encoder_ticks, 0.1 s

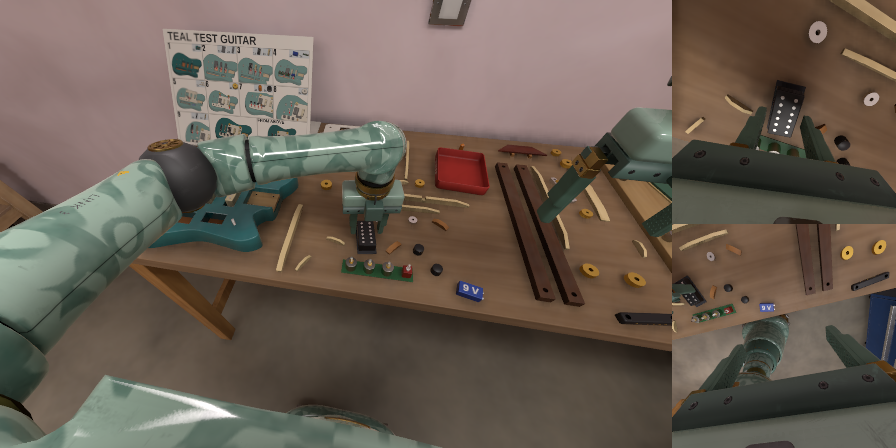R joints 115 61 -88 120 -117 125 -162, 393 -266 1120, 0 0 -100, 0 -100 0, 110. L joints 81 9 -85 78 108 -108 114, 498 7 902, 0 1 -100, 19 -98 0, 48. Torso joints 333. Base. Head 10 52. Camera 142 13 1362, 61 11 -79, 17 -98 0
3358,2738,1045,3419,714,3473,199,110,2966,2154,1079,2938,3275,820,3346,48,333,0,0,2048,2162,2639

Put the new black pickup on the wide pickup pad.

3358,2738,1045,3419,714,3472,199,110,2946,2150,1076,2925,3245,840,3329,48,333,0,0,2048,2160,2640
